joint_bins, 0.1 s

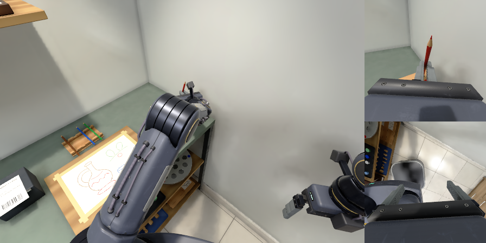R joints -16 -21 -8 126 -23 79 13, 241 -271 165, 0 0 -100, 0 -100 0, 110. L joints -38 61 -34 78 -100 41 131, 729 155 132, 84 48 -24, 50 -87 -1, 6. Torso joints 451. Base. Camera 52 15 627, 69 14 -71, 20 -98 0

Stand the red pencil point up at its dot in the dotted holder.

128 128 128 128 128 128 128 255 129 129 128 127 128 128 129 12 128 128 128 128
